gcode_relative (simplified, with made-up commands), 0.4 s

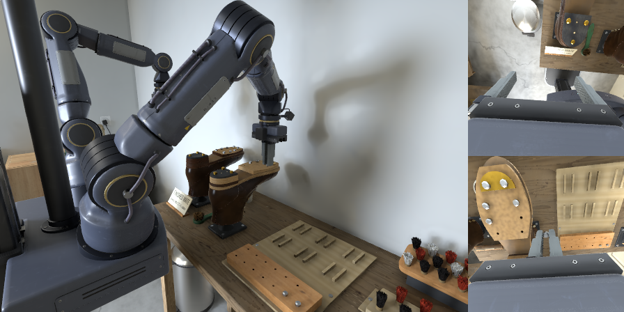R 528 -142 241, -1 0 -100, -1 -100 0, 10. L 363 258 341, 0 0 -100, 0 -100 0, 110. Base. Camera -43 -671 473, 61 75 -27, 78 -63 0

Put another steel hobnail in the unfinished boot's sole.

T1 G91 G1 X26.0 Y44.0 Z-1.1 A0.0 B0.0 C0.0 S0.4
T2 G91 G1 X0.0 Y0.4 Z-0.1
